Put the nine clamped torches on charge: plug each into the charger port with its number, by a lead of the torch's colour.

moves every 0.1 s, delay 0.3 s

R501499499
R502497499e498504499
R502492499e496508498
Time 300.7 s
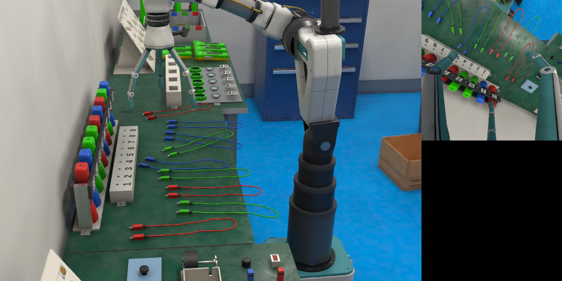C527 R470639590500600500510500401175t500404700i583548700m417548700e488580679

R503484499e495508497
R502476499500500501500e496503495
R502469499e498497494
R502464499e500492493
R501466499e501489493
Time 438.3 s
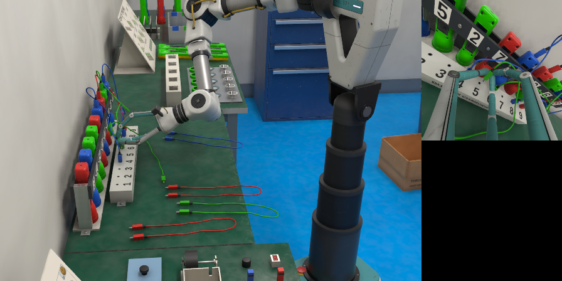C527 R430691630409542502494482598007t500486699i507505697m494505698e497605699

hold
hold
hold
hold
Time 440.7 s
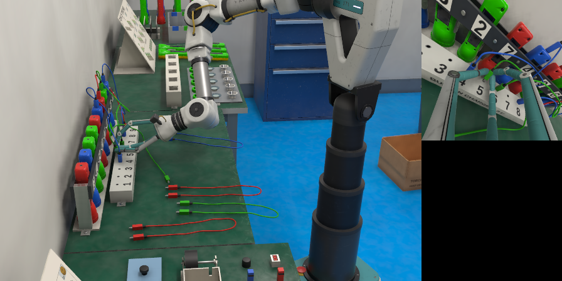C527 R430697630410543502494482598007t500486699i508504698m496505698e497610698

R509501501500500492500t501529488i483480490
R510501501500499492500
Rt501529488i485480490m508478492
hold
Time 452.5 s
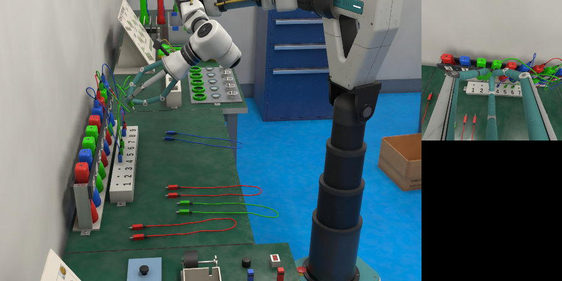C527 R444644599415552503516520597006t500486699i505504698m493504698e489598684

R446524484525489505500e494489480
R449522488518492501500t500524491i492483494m508483494e497495487
R458519493510496500500t500527489i489481492m511481492e499500493
R468514496t500529488i486479490m514479491e500502496
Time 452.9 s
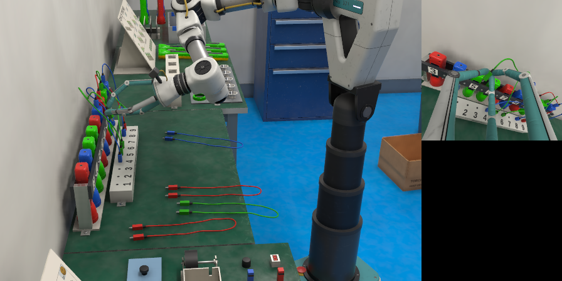C527 R428651592406534503499490599006t500486699i506504698m493504698e487597675

R481509498m513479491e500501498
Rt500522491i495485495m506485495
Rm505485495
R501498500500499500500
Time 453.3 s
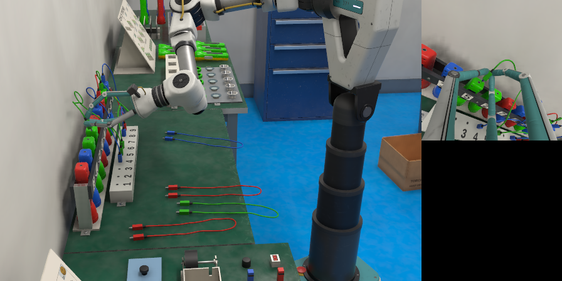C527 R416657591406534503496481598006t500486699i505504698m493504698e487598672

hold
hold
R502505499
R501512499499500500500
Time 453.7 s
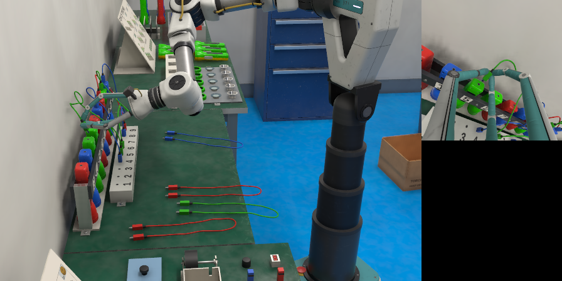C527 R415657591406534502495481598006t500486699i506504698m493504698e486597673

R500515499
R498513501
R498510501
R500508501
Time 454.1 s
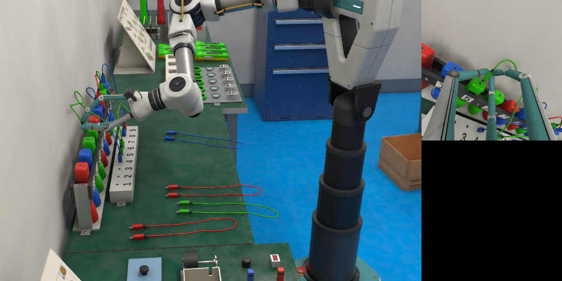C527 R415660591406534502495482598006t500486699i506504698m493504698e487599672

R503506500
R506505499500500499500
R507504499500500497500t500525490i491483493m507483494
R507503500500500496500t500527489i487481492m510481493
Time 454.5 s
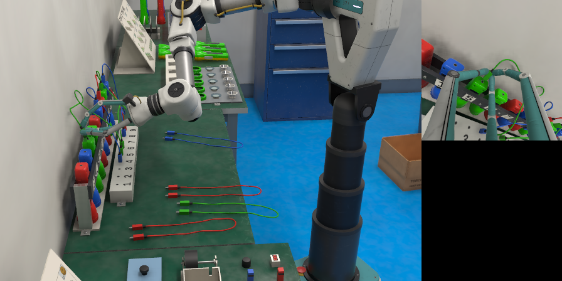C527 R414663591406534502495482598007t500486699i506504698m494504698e487600672

R507502500500500495500t500530487i484480490m512479491
R508501501500500494500i485480490m511479491
R508501501501500494500m510479491
R508502501501500494500i486480491
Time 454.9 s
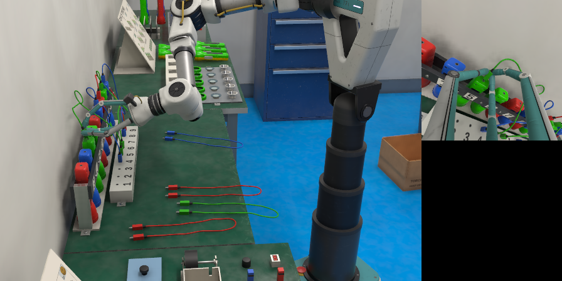C527 R416663591407536502495483598006t500486699i506504698m495504698e487600672

hold
Ri488480492m509479492
hold
hold
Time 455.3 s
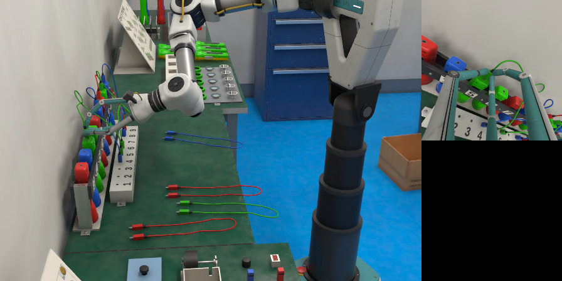C527 R417663591409541502494483598006t500486699i506504697m494504698e487599673

R505504501499500500500t500533486i485477490m512477490
R505505502497500501500t500535484i483476488m514476488
R505507502496500501500m515475488
R505508502497500501500m514475488
R505509501
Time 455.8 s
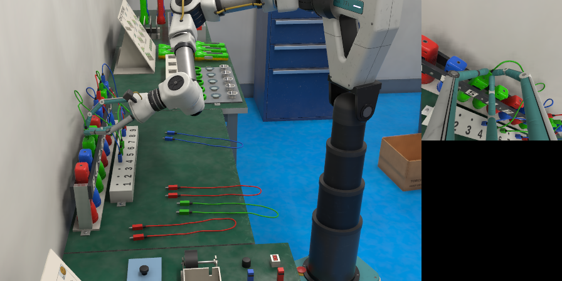C527 R417663591409540501494484599006t500486699i506503697m494504698e487599674

R504509500
R504509500i484476489m513475488
hold
hold
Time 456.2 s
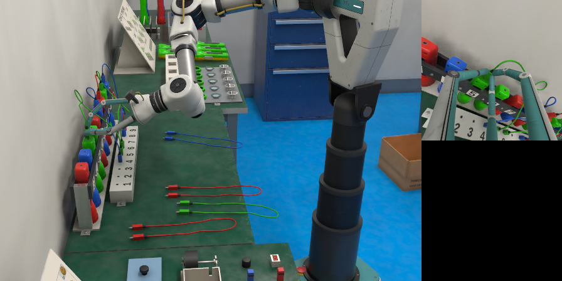C527 R417663591408538500495488599005t500486699i506503697m495504698e487600674

Rt500536483m512475489
R505509500
hold
R505510500
R504510501
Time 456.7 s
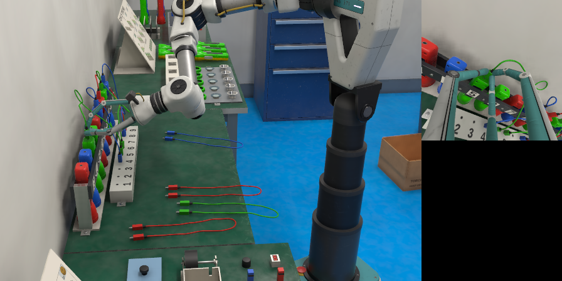C527 R417664591407538500495488599005t500486699i506503697m495504698e487601674

hold
hold
R504506500501500499500
hold
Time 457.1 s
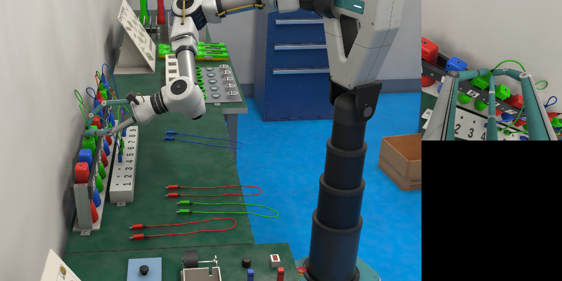C527 R417664591407538500495488599005t500486699i506503697m495504698e488601674

hold
R504504501
R504501501t500528488i488482493m513487493
Rt500510497i496494498m503493498
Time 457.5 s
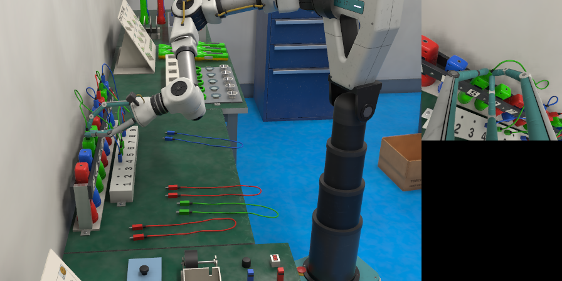C527 R417665591407537500495487599005t500486699i506503697m495504698e488601674

Rt500499500i501500500m499500500
Rt500499500i501500500m499500500
Rt500499500i502500500m498501500
Rt500499500i501500500m497501500
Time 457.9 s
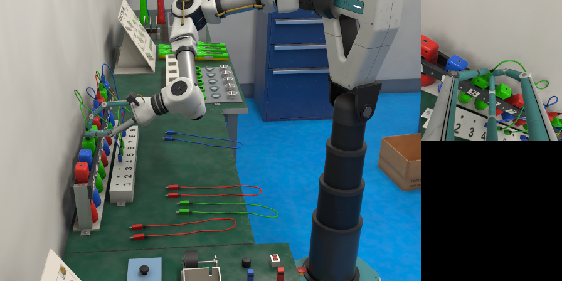C527 R418665591407538500495487599008t500484699i506504697m495504698e488601674

hold
Rt500500499
R503497499t500499499i501501499m498501500
R513493499t500495500i508505501m492504501
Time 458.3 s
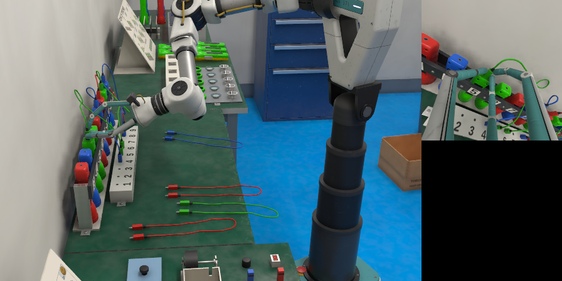C527 R418665592408539500495487599013t500481700i509505698m492506698e488601674

R526487499t500495500i509505501m492504501
R542483500t500498501i507504502m493503501
R553481500498501498500t500502500
R554485501490505489500
R549489501481511479500t500501500
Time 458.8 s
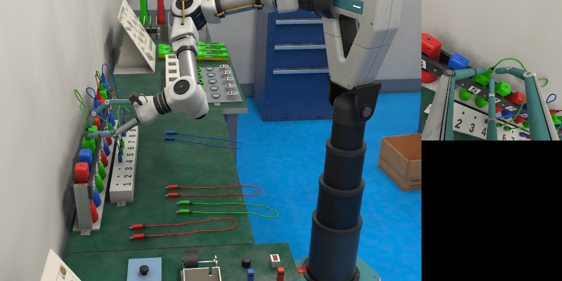C527 R422663592408539500495487599028t500477699i517510698m484509699e488601675

R539494501472518473500
R530498500467524471500
R524502500466530472500
R520504500466533473500e504506511
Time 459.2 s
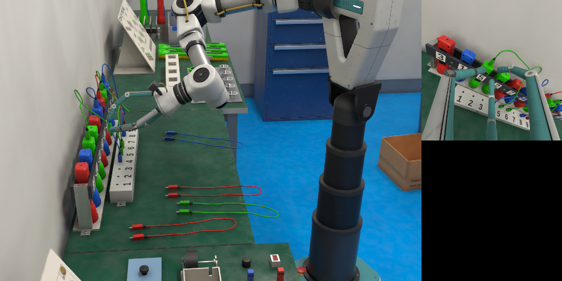C527 R439660592414551500500500600030t500479699i518511699m482510699e488601679

R519506500468537473500
R518508500470539474500
R518510500474541474500
R517513500477543474500
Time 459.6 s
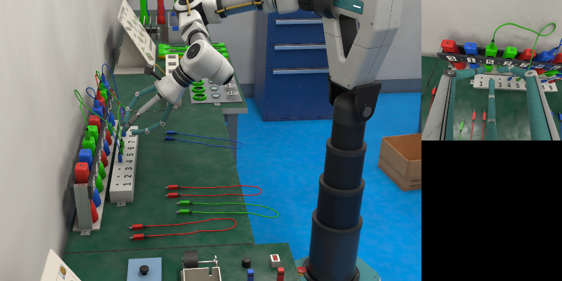C527 R447663592434575501536531588030t500479699i518511699m482510699e490603682

R516514500480544474500
R516516500483546475500
R516517501487547475500
R516518501490548476500
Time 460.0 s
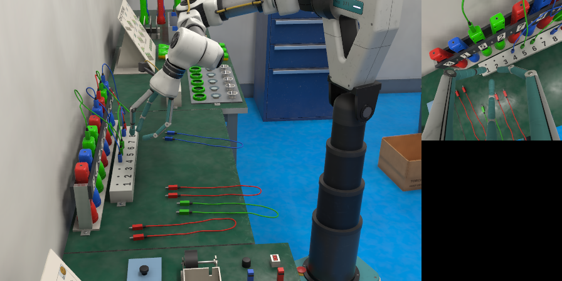C527 R454668592458591501578535551030t500479699i518511699m482510699e491607683

R517520501492550478500
R518522501494551482500
R519523501496553488500
R519525502498554493500e508518502
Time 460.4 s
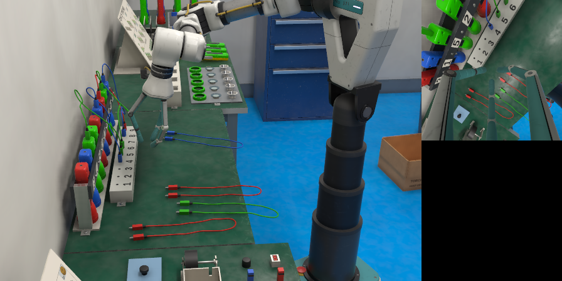C527 R460674593485599501599515500030t500479699i518511699m482510699e492612681

R519525501499555497500
R518525501500555499500
R517524501500553500500
R515523501500549500500
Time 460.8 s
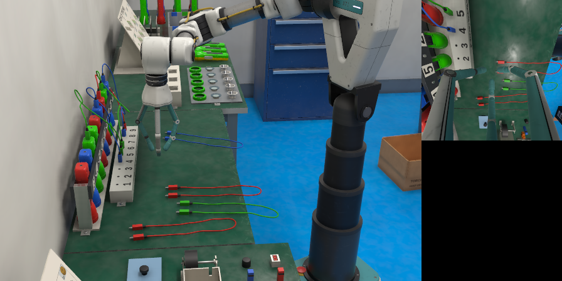C527 R467682593499600500583500445030t500479699i518511699m482510699e494618681

R513523500500542500500
R511522500500533500500
R507516500500521500500
R504509500
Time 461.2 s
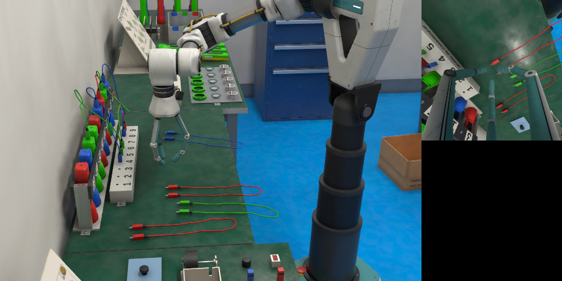C527 R472690594500600500540500408030t500479699i518511699m482510699e498624681

hold
hold
hold
hold
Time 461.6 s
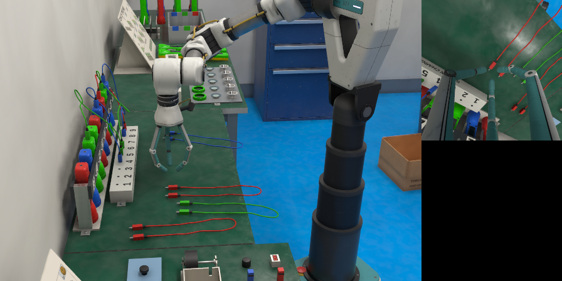C527 R474695594500600500518500402030t500479699i519511699m482510699e499628681

R507517497500498501500
R511533494500497501500
R511541494
R507536496
R504527498500499500500
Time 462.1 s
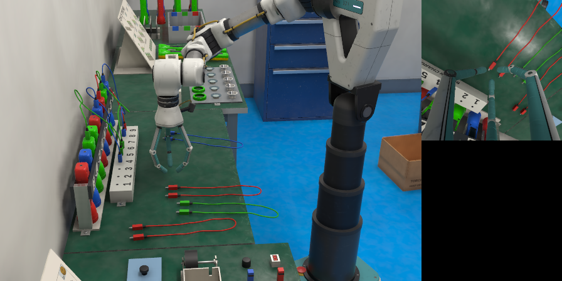C527 R474698593500600500518500402030t500479699i518511699m482510699e500629681

R502518500
R502511500
R501506500t500503500i498499500m502499500
Rt500505500i496498500m504498500
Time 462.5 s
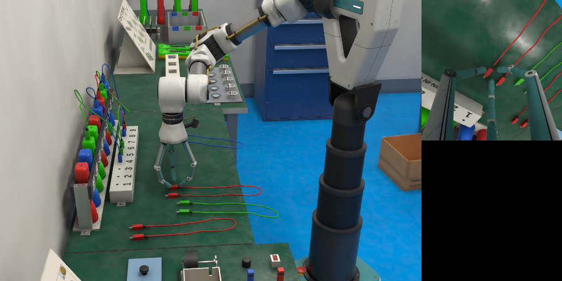C527 R476709592500600500520500402030t500479699i518511699m482510699e503633680

Rt500505500i496498500
Rt500505500i496498500m504498500
Rt500505500i496498500m504498500
Rt500505500i496497500m504498500
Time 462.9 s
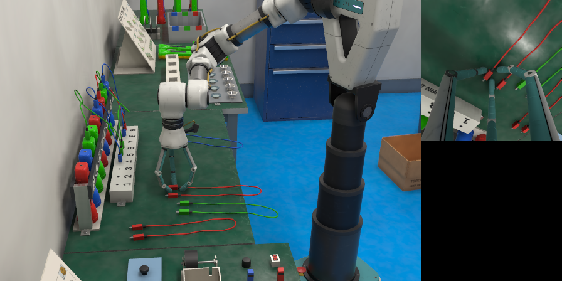C527 R477711592500600500520500402024t500482699i516510699m484509699e503634680

Rt500501500i496497500m504498500
Ri496497500m499500500
Rt500506498i495497498m506496498
Rt500516494i484491493m517490493
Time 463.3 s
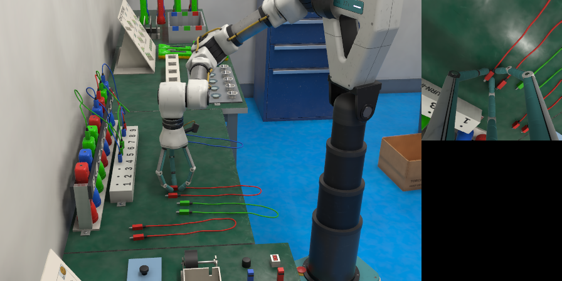C527 R476711592500600500520500402016t500486700i513508700m488508700e503634680

Rt500524490i474485487m528484486
Rt500525490i475483487m526482486
Rt500525490i477482487m520481488
Rt500517494i486486493m510485494
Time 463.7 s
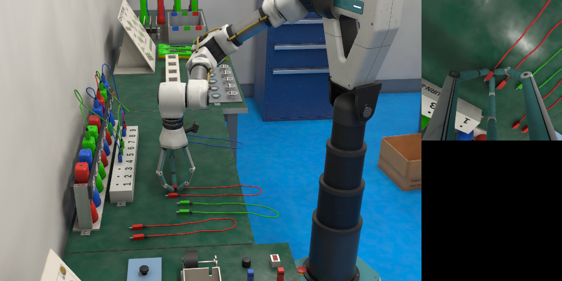C527 R476712592500600500520500402008t500488699i507507698m494507698e503634680

Rt500516494i487486493m509485494
Rm509484494
Rt500518494i487486493
hold
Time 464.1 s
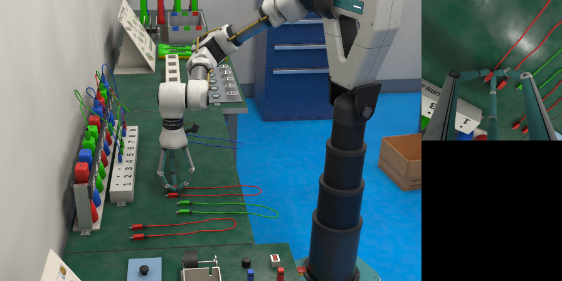C527 R476712592500600500520500402007t500488698i507506698m495507697e503634680

Ri488486494m509484494
R501498499t500519493
R501487500i488485493m510482493
R500473499t500520493i490486494m509484494
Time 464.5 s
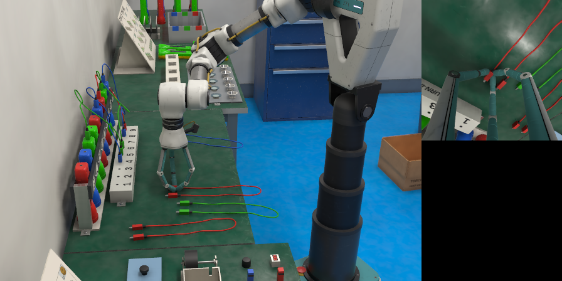C527 R476712592500600500520500402007t500488699i506506698m495506697e503634680

R499455499t500521492
R497443500i491486494m508484494
R494433501
R491426502501498501500e482468501
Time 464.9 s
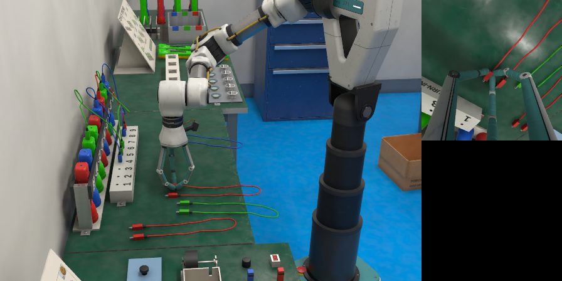C527 R476707592500600500520500402007t500487699i506505698m494505698e502632680

R488423504501494502500e481464502
R485423506501488505500i492485494m507483494e479452507
R484428510502479511500e482451511
R484435514504471516500
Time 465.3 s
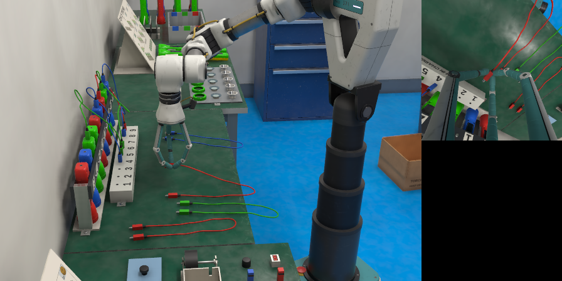C527 R474686592499600500521500402007t500487699i506505698m494505698e497623681

R485447517507465520500t500520492i493485495m506483494
R486458519509461521500
R487468520511460521500
R487475522514460521500t500522492i495485495m506485495
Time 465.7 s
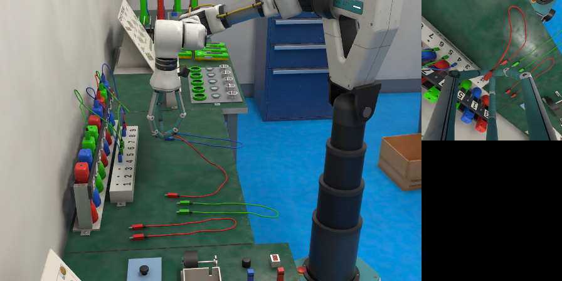C527 R467664596487599501543506410007t500487699i506505697m494505698e492609685

R488481524517460522500
R488487526519461522500
R489493528522462522500
R489499530524464521500
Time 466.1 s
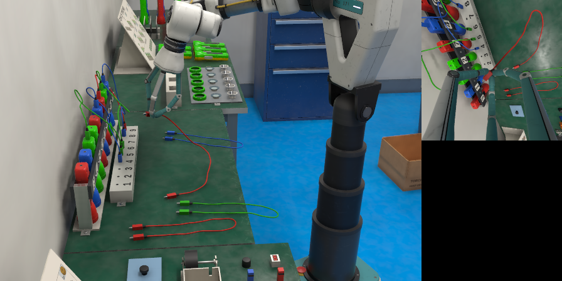C527 R461654603463593501573530438007t500486699i506504697m494504697e493603692

R489504531526465521500
R489508533528467521500
R490513533530468521500
R491517534531470521500
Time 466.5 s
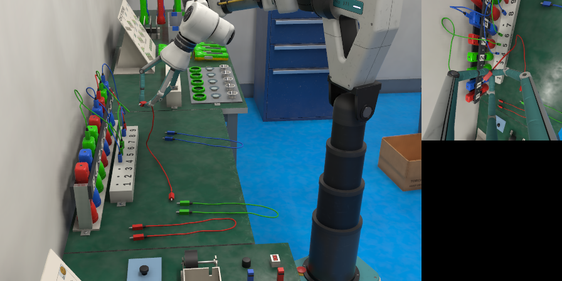C527 R455651612441581502579558481007t500486699i506504697m494504697e496601702

R491520533533472521500
R490523534535474521500
R489526533537476519500
R489528533538477516500
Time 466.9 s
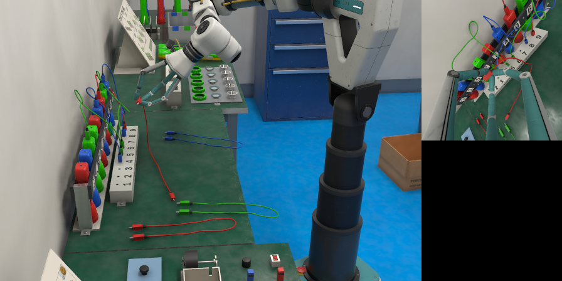C527 R450655623424565503563573528007t500486699i506504697m494504697e502601712

R488530532540477511500
R487532532541478507500
R486533531542479504500
R485534529543479501500
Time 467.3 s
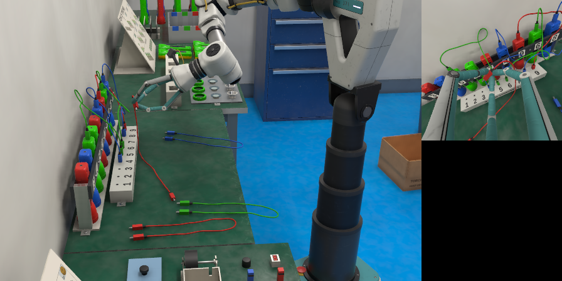C527 R445662634412547503536562570007t500486699i506504697m494504697e507603718

R483536527543480500500
R481538526542481499500
R478539523535484499500
R476538519527487499500
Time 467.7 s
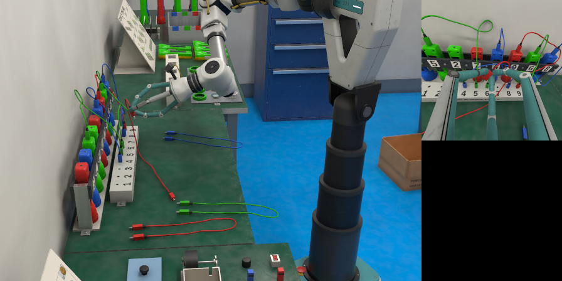C527 R440673643409542502514524596007t500486699i506504697m494504697e510602722

R477532513517492499500
R480526509
R487515504e495502493
R493507501
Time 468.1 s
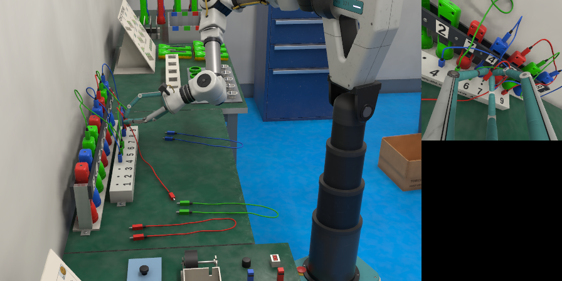C527 R433685651409542503496486599007t500486699i506504697m494504697e509603721

Rt500523491i495486496
hold
Rt500519493i484491492m516490492
hold
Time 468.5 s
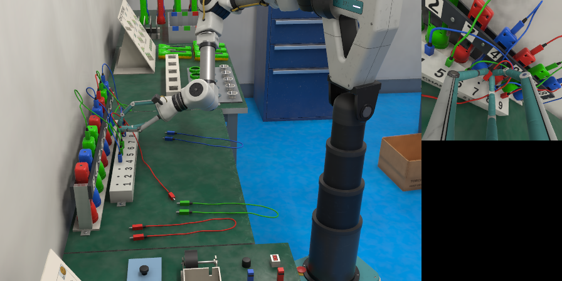C527 R428691652409542503494481598007t500486699i506504697m494504697e508603719

hold
hold
R501506498
R501513497499499500500
